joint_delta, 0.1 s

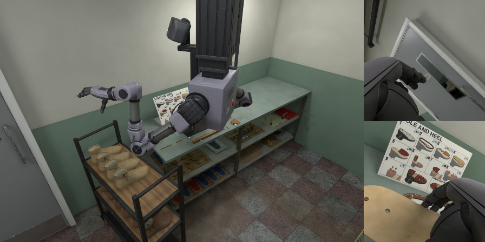R joints -36 41 115 -6 -55 83, 325 -480 235, 11 5 -99, 69 -72 4, 84, tips 15 -4 125, 25 94 126, 5 97 125, -16 100 121, -37 91 108. L joints 44 12 138 1 -105 0, 513 339 733, 63 20 -75, -77 -1 -64, 96, tips 15 12 123, 26 -105 124, 5 -106 125, -16 -106 122, -40 -102 103. Torso joints 718. Base. Camera -322 1018 1232, 38 -75 -54, -90 -44 -3

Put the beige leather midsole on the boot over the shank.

R477584489535535548485t501521501i499489501m500492500r500495501l500500500 L500501500500500500500 B500500500
